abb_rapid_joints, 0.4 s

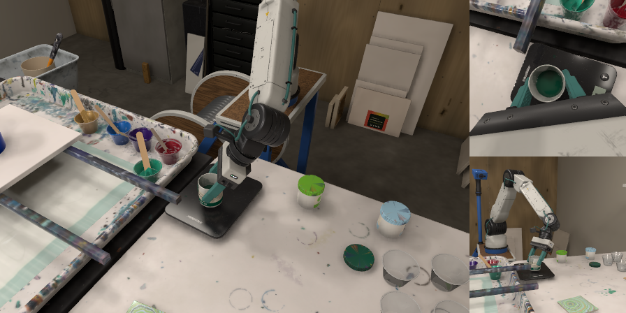R joints 69 32 95 -44 55 -72, 351 -682 68, -50 -29 -82, -50 87 0, 57. Camera 732 -1235 715, -38 67 -63, 87 49 1
MoveAbsJ [69.0,32.3,95.4,-43.6,55.1,-72.3], vmax, fine, tool0;
g_MoveTo 56.8;

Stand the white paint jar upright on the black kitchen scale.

MoveAbsJ [69.0,33.1,95.6,-44.0,54.3,-71.5], vmax, fine, tool0;
g_MoveTo 44.4;
